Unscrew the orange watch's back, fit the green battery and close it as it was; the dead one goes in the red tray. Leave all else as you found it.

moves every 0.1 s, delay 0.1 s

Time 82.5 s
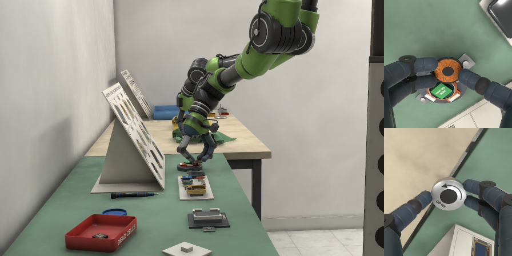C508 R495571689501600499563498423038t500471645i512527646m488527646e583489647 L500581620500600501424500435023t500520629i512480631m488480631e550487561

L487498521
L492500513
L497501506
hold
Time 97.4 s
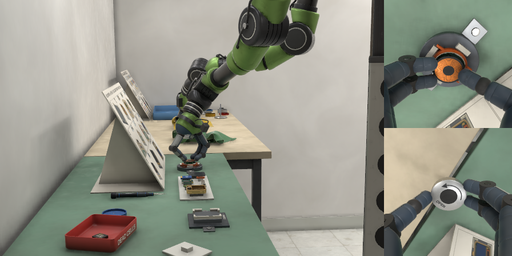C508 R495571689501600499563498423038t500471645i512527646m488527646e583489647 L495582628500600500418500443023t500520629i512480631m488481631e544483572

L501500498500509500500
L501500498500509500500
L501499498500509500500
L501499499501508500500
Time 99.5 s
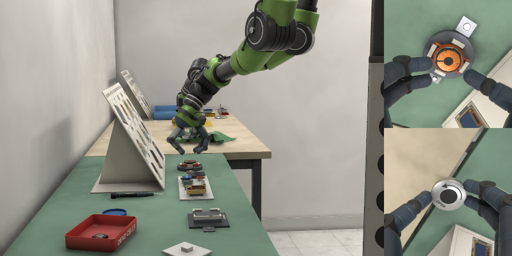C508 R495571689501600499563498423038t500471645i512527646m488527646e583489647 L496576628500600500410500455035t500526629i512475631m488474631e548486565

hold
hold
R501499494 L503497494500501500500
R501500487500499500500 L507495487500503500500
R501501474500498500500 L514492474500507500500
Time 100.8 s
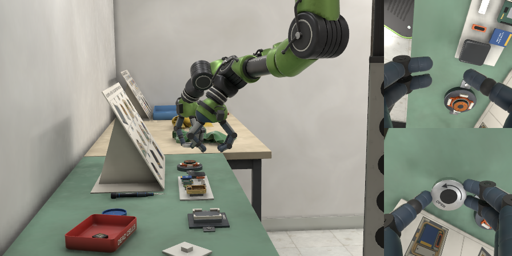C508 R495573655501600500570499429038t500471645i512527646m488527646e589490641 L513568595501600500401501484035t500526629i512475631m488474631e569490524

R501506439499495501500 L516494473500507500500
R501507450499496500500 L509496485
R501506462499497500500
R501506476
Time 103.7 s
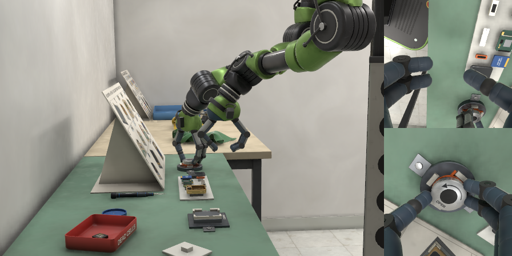C508 R495580628501600499575498434038t500471645i512527646m488527646e585490637 L519566583501600500400501494035t500526629i512475631m488474631e577487512

Rt500499500i500501500m500501500
Rt500498500i500502500m500502500
Rt500498500i500502500m500502500
Ri500502500
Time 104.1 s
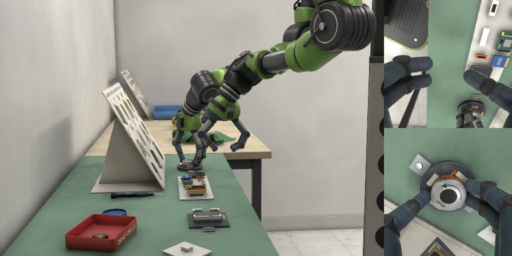C508 R495580628501600499575498434042t500469645i512529646m488529647e585490637 L519566583501600500400501494035t500526629i512475631m488474631e577487512

hold
Rm500501500
Ri500501500
R501498500500500501500m500501500
R501496500501500501500
R501495500
R502496500501500501500
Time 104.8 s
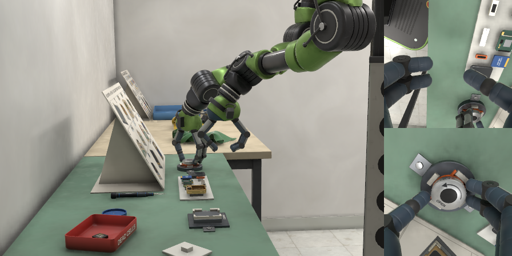C508 R495579628501600499575499434044t500469645i512530646m488530647e585490637 L519566583501600500400501494035t500526629i512475631m488474631e577487512

hold
hold
R501499500
hold
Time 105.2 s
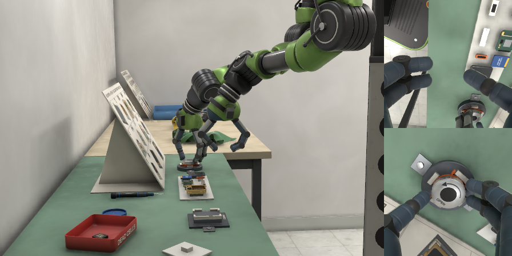C508 R496579628500600500575500434045t500469645i512530646m488530647e586490637 L519566583501600500400501494035t500526629i512475631m488474631e577487512

hold
Rt500505500i500495500m500495500
R501499499
Rm500495500
Rt500501500i500495500m500495500
R501499500t500499500i500495500m500499500
Ri500499500
Rt500504499m500498499
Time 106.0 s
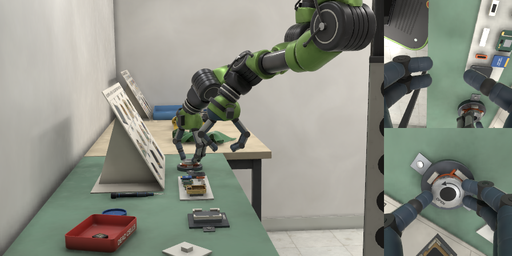C508 R496578628500600500575500434036t500471645i512524647m488526647e586490637 L519566583501600500400501494035t500526629i512475631m488474631e577487512

Rt500507498i500499499m500495498
R501499500t500506499i500497499m500496499
hold
R501499499t500503500i500497500m500497500
Rt500503500i500497500m500497500
Rt500504500m500496500
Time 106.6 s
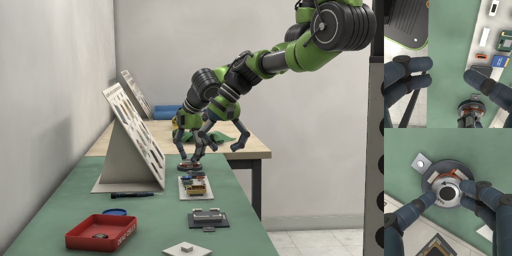C508 R495578628500600500575500434028t500477644i512522646m488522646e586490637 L519566583501600500400501494035t500526629i512475631m488474631e577487512

Rt500504499i500496499m500496499
Rt500505499m500495499
Ri500495499
R501501500500504500500t500506498m500494498
R501501500500511500500
R501501500500523500500
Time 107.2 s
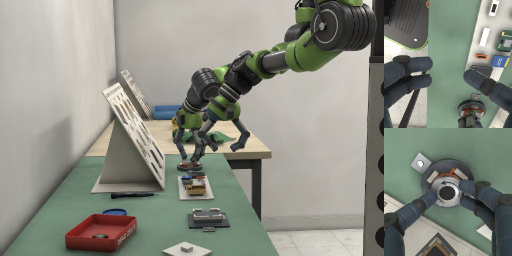C508 R495578628500600500574500433027t500478644i512522646m488522646e586490637 L519566583501600500400501494035t500526629i512475631m488474631e577487512

R501501500500536500500
R500502500500549500500
R500502500500559500500
R501501500500564500500
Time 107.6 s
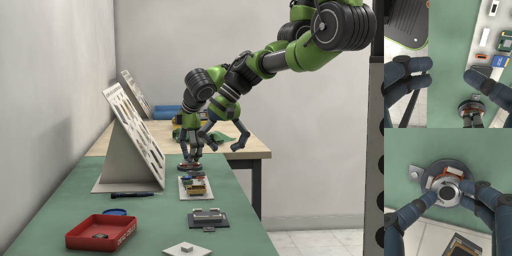C508 R495578628500600500539500408027t500478644i512522646m488522646e580489635 L519566583501600500400501494035t500526629i512475631m488474631e577487512

R501501500500567500500
R501501501500568499500
R501501501500568499500
R501501501500568499500
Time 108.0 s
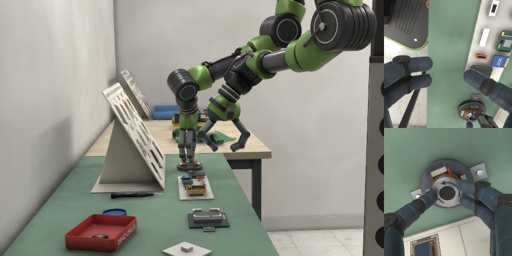C508 R495578627499600500464499407027t500478644i512521646m488522646e566484631 L519566583501600500400501494035t500526629i512475631m488474631e577487512

R501501501500568499500
R501501501500568499500
R502501501499567500500
R502501501499567500500
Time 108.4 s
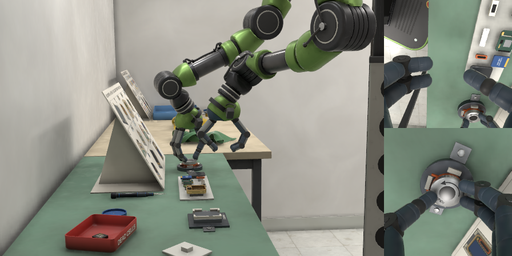C508 R495578627500600500408500460027t500478644i512521646m488522646e553478632 L519566583501600500400501494035t500526629i512475631m488474631e577487512

R502502501499568500500 L501499501
R502502501499568500500
R502502501499568500500
R502502501499568500500
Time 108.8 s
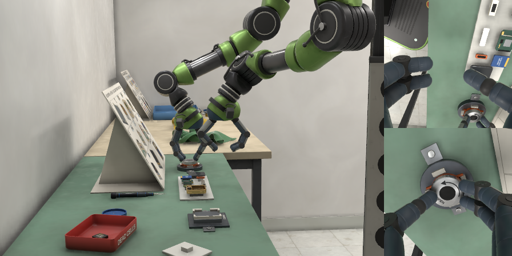C508 R495578627499600500407499537027t500478644i512522646m488522646e553478637 L519566584501600500400501494035t500526629i512475631m488474631e576487512

R502502501499568500500
R502502501500568500500
R502502500500568500500
R503502500499568500500
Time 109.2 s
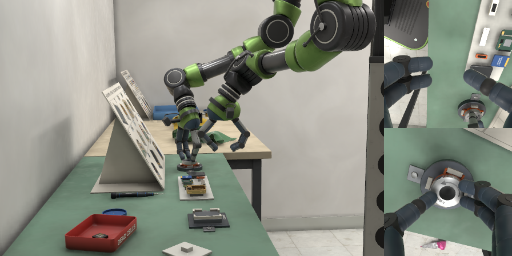C508 R495578628500600501460499592027t500478644i512522646m488522646e564484641 L519566584501600500400501494035t500526629i512475631m488474631e576487512

R503502500499568500500
R503502500499568500500
R502502500500568500500
R502502500500565501500
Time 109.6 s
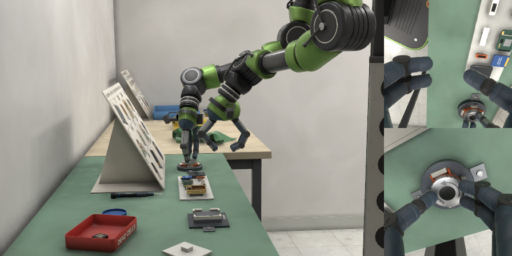C508 R495578628501600500537499593027t500478644i512521646m488522646e579489641 L519566584501600500400501494035t500526629i512475631m488474631e576487512

R502502500500559501500
R502501499500548502500
R501501499500535501500
R501501499500522501500
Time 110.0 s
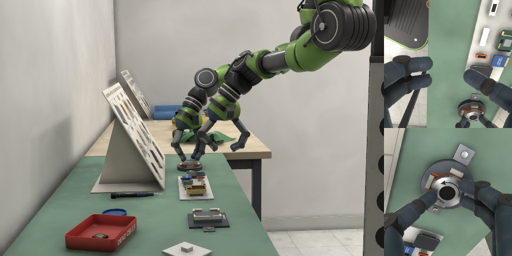C508 R495578628500600500586499551027t500478644i512521646m488522646e590491640 L519566584501600500400501494035t500526629i512475631m488474631e576487512

hold
hold
hold
R501501500500501500500
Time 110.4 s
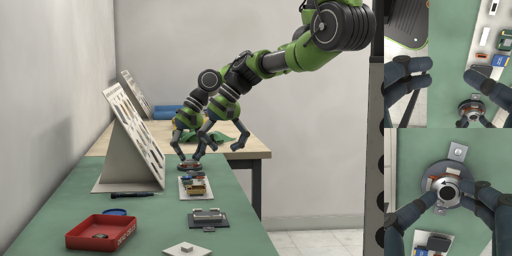C508 R495578628500600500592500538027t500478644i512522646m488522646e592491640 L519566584501600500400501494035t500526629i512475631m488474631e576487512

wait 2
Rm500494499
R501500500t500502500i500498499m500498499
Rt500495501i500505500m500504500
Rt500491501i500509500m500508500
R501500500500497500500t500489502i500510501m500509501
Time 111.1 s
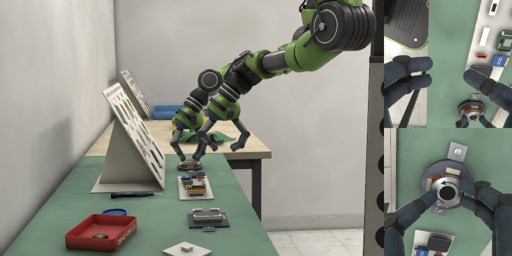C508 R495578628500600500593500538027t500478644i512522646m488522646e592491640 L519566584501600500400501494035t500526629i512475631m488474631e576487512

R501500500500492500500t500490501i500506500
R501499500500480500500t500496500
R501500500500468500500m500501500
R500500499500453500500t500501500
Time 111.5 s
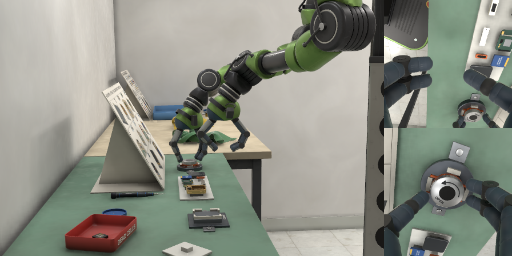C508 R496578628500600500589500546047t500467646i512530647m488531647e591491640 L519566584501600500400501494035t500526629i512475631m488474631e576487512

R500499499500442500500
R499498499499434500500
R499498499499430500500
R499499499499429500500
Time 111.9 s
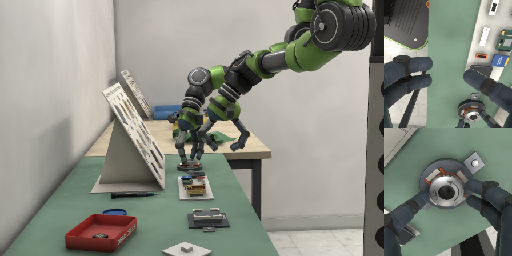C508 R496578628500600501546499589046t500467646i512531646m488531647e583490641 L519566584501600500400501494035t500526629i512475631m488474631e576487512

R500499499499429500500
R501499500500429499500
R501498500500429499500
R501498500500429499500
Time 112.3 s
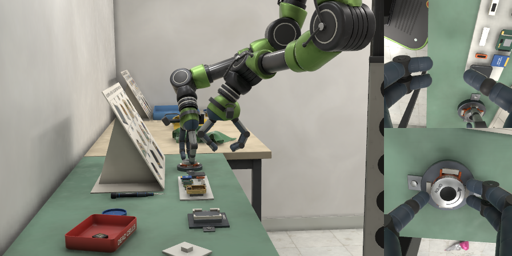C508 R495579627499600500465499594046t500468646i512531646m488531647e568485642 L519566584501600500400501494035t500526629i512475631m488474631e576487512

R501499500501429498500
R502499500501429499500
R502499500502429499500
R502499500501429499500
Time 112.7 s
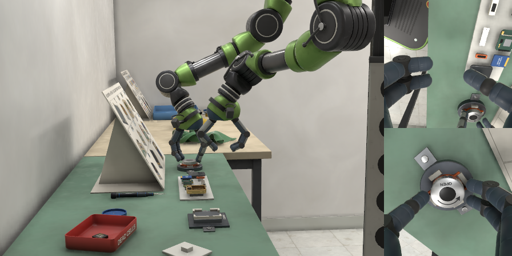C508 R495579627499600499407499538046t500468646i512531646m488531647e554479638 L519566584501600500400501494035t500526629i512475631m488474631e576487512

R501499500502430499500
R501499500501430500500
R501499500501429500500
R501499500501429500500
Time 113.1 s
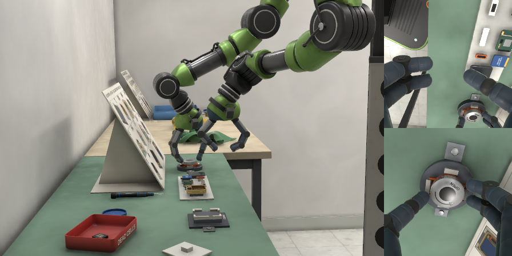C508 R495579627500600499410499457046t500468646i512531646m488531647e552477632 L519566583501600500400501494035t500526629i512475631m488474631e576487512

R502499500502429500500
R502500500501429501500
R502500501501430501500
R502500501501436501500
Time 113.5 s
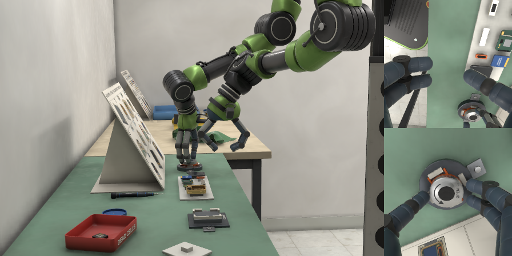C508 R495579627501600499471499404046t500468646i512531646m488531647e564483631 L519566583501600500400501494035t500526629i512475631m488474631e576487512

R501499501501444501500
R501499500500457501500
R501499500500470501500
R501500500500484501500
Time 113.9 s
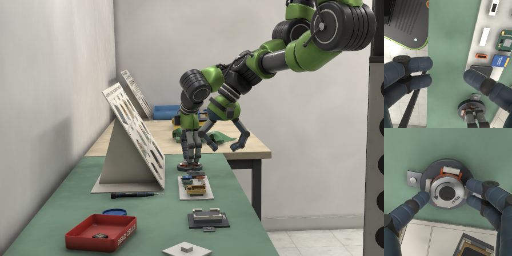C508 R495578627501600500538500407046t500468646i512531646m488531647e577488634 L519566584501600500400501494035t500526629i512475631m488474631e576487512

R501500500500493501500
hold
hold
hold
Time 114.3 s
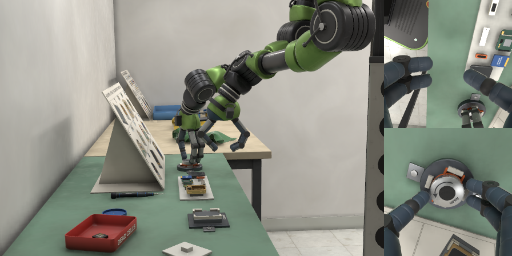C508 R495579627500600500551500414046t500468646i512531646m488531647e580489634 L519566584501600500400501494035t500526629i512475631m488474631e576487512

R501499501t500504500i500496500m500496500
Rt500505500m500495500
R501499501500500501500t500505500i500495500m500495500
Rt500505500i500495500m500495500
Rt500505500i500496500m500495500
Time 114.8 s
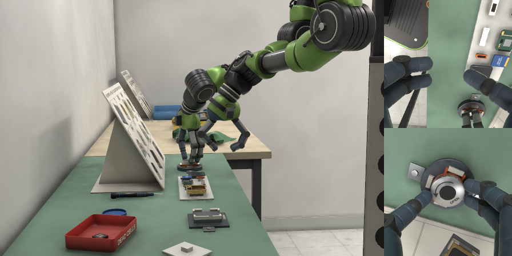C508 R495578627500600500551500414038t500472646i512527646m488527647e580489635 L519566584501600500400501494035t500526629i512475631m488474631e576487512

Rt500501500i500496500m500495500
Rt500502500i500499500m500499500
R502500501t500505498i500497499m500497499
Rt500506498
R501500501500501500500t500507498i500496499m500495498
R501501500500506500500
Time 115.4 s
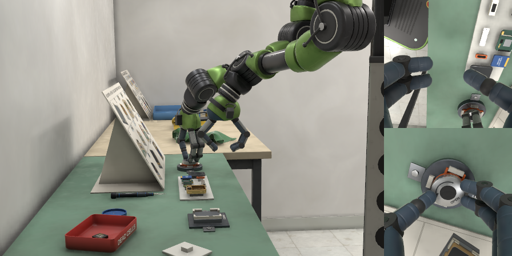C508 R495578628499600500551500414029t500477644i512523646m488523646e581489635 L519566584501600500400501494035t500526629i512475631m488474631e576487512

R501501500500513500500t500504499i500496499m500495499
R501501500499526500500t500504499i500495499
R501502500499539500500t500505499m500494499
R501502500499552500500t500506499i500495499
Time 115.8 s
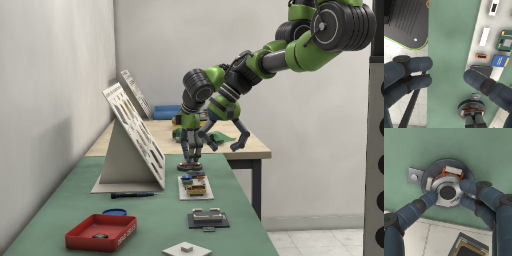C508 R495578628499600500534500406027t500478644i512523646m488522646e578488634 L519566584501600500400501494035t500526629i512475631m488474631e576487512

R501502500500561499500
R501502500500566499500
R501502500499567499500
R501502500499568499500
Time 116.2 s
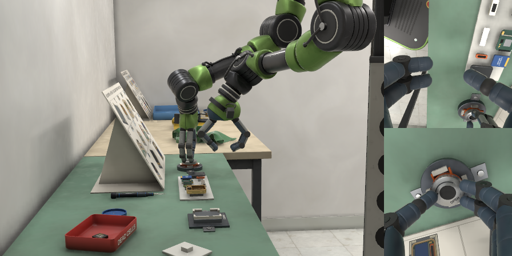C508 R495578628499600500466500406027t500478644i512522646m488522646e566484631 L519566584501600500400501494035t500526629i512475631m488474631e576487512

R501502501499568499500
R501502501499569499500
R501502501499568500500
R501502501499568500500
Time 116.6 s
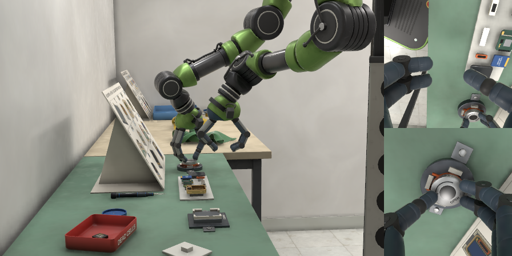C508 R495578628499600500409499459027t500478644i512522646m488522646e553478632 L519566584501600500400501494035t500526629i512475631m488474631e576487512

R501502501499568500500
R501502501499569500500
R502502501499567500500
R502502500499554500500
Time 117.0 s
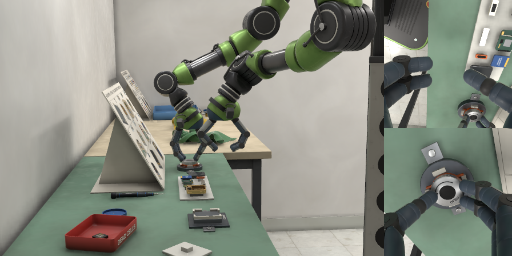C508 R495578628500600501407499536027t500478644i512522646m488522646e552478637 L519566583501600500400501494035t500526629i512475631m488474631e576487512

R502502500499540500500
R502502500499529500500
R502502500500525500500
R501502500500523501500
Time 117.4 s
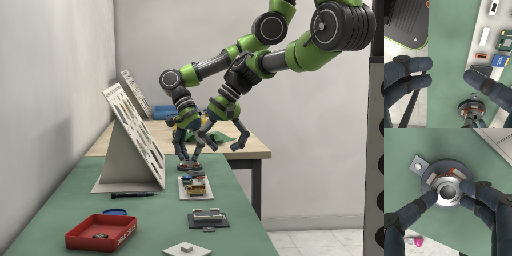C508 R495578628500600500433500574027t500478644i512522646m488522647e559482641 L519566584501600500400501494035t500526629i512475631m488474631e576487512

R501502500500524501500
R501502500500532501500
R501502500500539500500
R501502500500536500500
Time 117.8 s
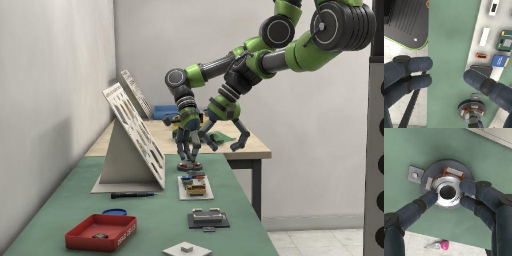C508 R495578628500600500460500591027t500478644i512522646m488522647e565484641 L519566584501600500400501494035t500526629i512475631m488474631e576487512

R501502500499528500500
R501502500500516501500
R501502500500508501500
hold
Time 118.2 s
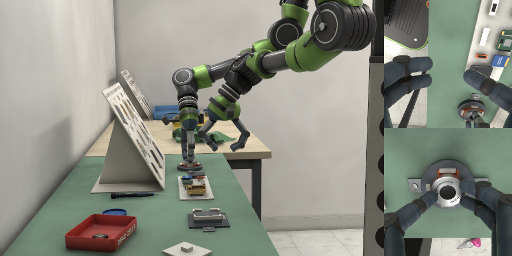C508 R495578628500600500489500599027t500478644i512522646m488522647e571487642 L519566584501600500400501494035t500526629i512475631m488474631e576487512

R501502500500501500500
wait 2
Rt500511496i500491497m500490497
Rt500519492i500485495m500484494
Ri500484495
hold
Rm500483494
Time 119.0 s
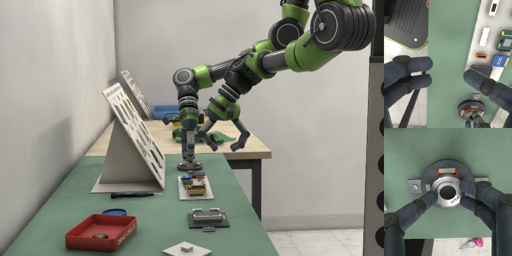C508 R495578628500600500490500599027t500478644i512522646m488522646e572487642 L519566584501600500400501494035t500526629i512475631m488474631e576487512

hold
R501502500500501500500
R501502500500503500500
R501502500500506500500
R501502500500510500500
R501502500500514500500
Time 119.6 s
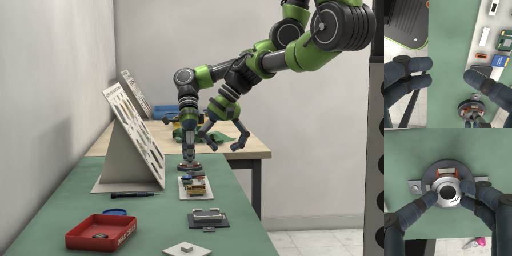C508 R495578628500600500494500600027t500478644i512522646m488522646e573487642 L519566584501600500400501494035t500526629i512475631m488474631e576487512

R501502500500518500500
R501502500500520500500
R501502500500520500500
R501502500500520501500
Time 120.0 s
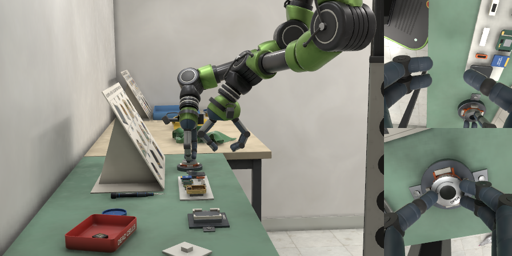C508 R495578628500600500514500599027t500478644i512522646m488522646e576488642 L519566584501600500400501494035t500526629i512475631m488474631e576487512

R501502500500520501500
R501502500500519500500
R501502500500518500500
R501502500500517500500
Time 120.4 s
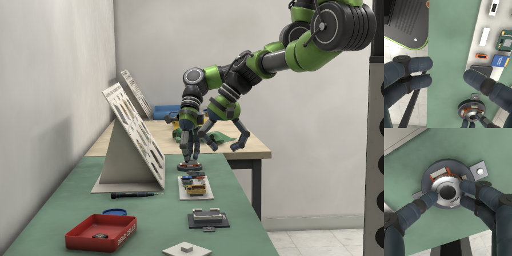C508 R495578628500600500536500593027t500478644i512522646m488522646e581489641 L519566584501600500400501494035t500526629i512475631m488474631e576487512

R501502500500516500500
R501502500500515500500
R501502500500514500500
R501502500500512500500
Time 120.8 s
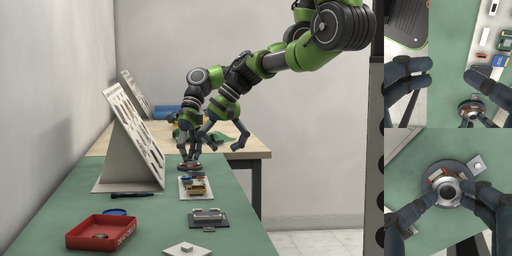C508 R495578628500600500551500586027t500479644i512522646m488522646e584490641 L519566584501600500400501494035t500526629i512475631m488474631e576487512

R501502501500509500500
R501502501500506500500
R501502500500505501500
R501502500500504501500
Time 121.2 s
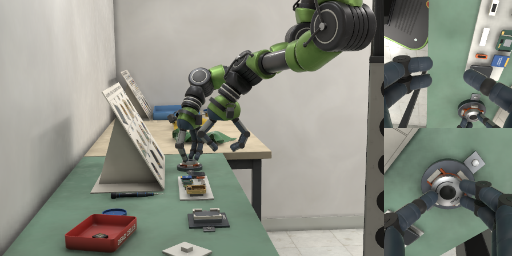C508 R495578628500600500559500581027t500478644i512522646m488522646e585490641 L519566583501600500400501494035t500526629i512475631m488474631e576487512

R501502500500504500500
hold
R501502500500503500500
R501500500500500500500
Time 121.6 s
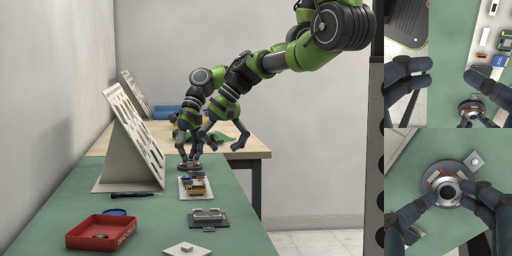C508 R495578628500600500561500579026t500479644i512522646m488522646e586490641 L519566584501600500400501494035t500526629i512475631m488474631e576487512

hold
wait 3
Rt500517493i500486495m500485495
Rt500506498i500495498m500495498
Rt500490501i500509500m500509500
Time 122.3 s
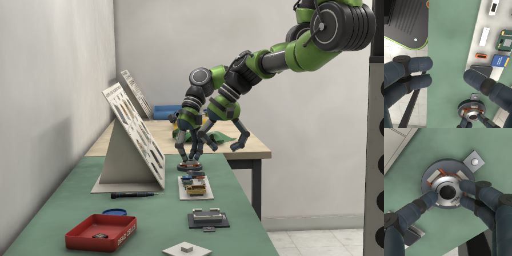C508 R495578628500600500560500580026t500479644i512522646m488522646e586490641 L519566584501600500400501494035t500526629i512475631m488474631e576487512

Rt500483501i500515500m500516500
Rt500480502i500517501m500518501
Ri500511500m500511500
Rt500495500i500504500m500504500
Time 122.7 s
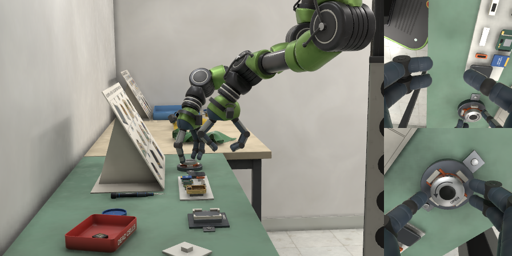C508 R495578628500600500561500579056t500462646i512536647m488536647e586490641 L519566584501600500400501494035t500526629i512475631m488474631e576487512

hold
R501499500t500501500
R500498500t500501500
R500495500
R501490500
R502482500
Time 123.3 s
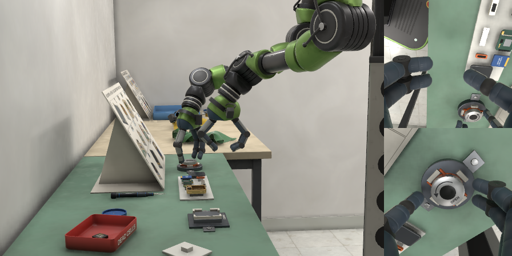C508 R495578628500600500561500579060t500460646i512538646m488538647e586490641 L519566584501600500400501494035t500526629i512475631m488474631e576487512

R505471500
R508462500
R512456500
R513457501
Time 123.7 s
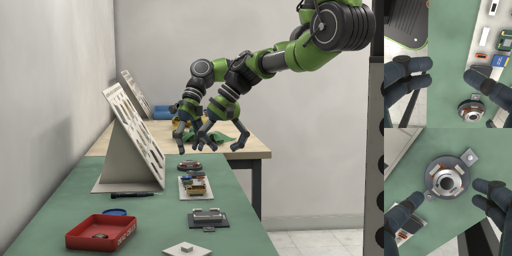C508 R496570628499600500561500579060t500461646i512538646m488538647e590491641 L519566584501600500400501494035t500526629i512475631m488474631e576487512

R512465501
R509476501
R505487500
hold
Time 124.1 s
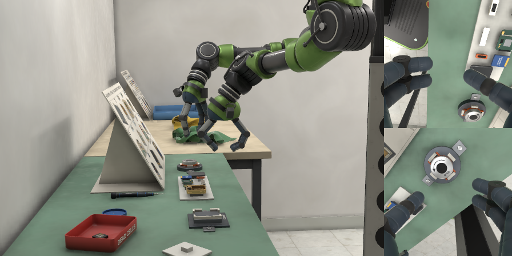C508 R500557628499600500561500579060t500461646i512538646m488538647e597491641 L519566584501600500400501494035t500526629i512475631m488474631e576487512

hold
hold
hold
hold
